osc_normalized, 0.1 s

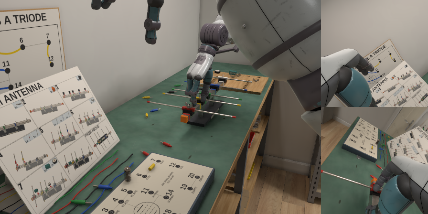R 617 98 132, 0 0 -100, 23 97 0, 23, tips 22 27 153, 22 87 154, 9 55 93. L 624 546 453, 42 -7 -91, -89 16 -42, 119, tips 21 14 152, 30 -130 154, 6 -130 154. Base. Camera 286 1056 498, 42 -83 -37, -89 -46 0

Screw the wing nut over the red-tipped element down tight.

[0.070, 0.035, -0.001, 0.002, -0.003, 0.108, 0.60, 0.000, 0.000, 0.000, 0.000, 0.000, 0.000, 0.000, 0.000, 0.000, 0.000, 0.000, 0.000, 0.000, 0.000, 0.000, -1.00, 0.000, 0.000, 0.000, 0.000, 0.000, 0.000, 0.000, 0.000, 0.000, 0.000, 0.000, 0.000]
